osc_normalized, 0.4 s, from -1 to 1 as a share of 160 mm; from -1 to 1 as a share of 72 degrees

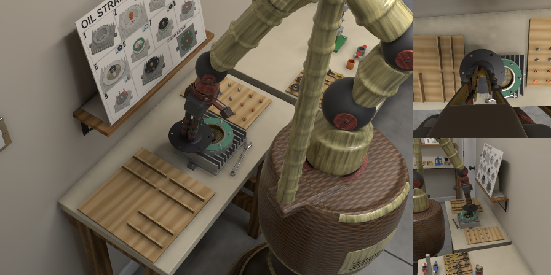R 322 271 118, 17 10 -98, 45 -89 -1, 19. Camera -601 755 1329, 56 -32 -77, -47 -88 3

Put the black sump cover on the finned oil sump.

[0.013, -0.369, -0.024, 0.001, 0.004, 0.009, 0.81]
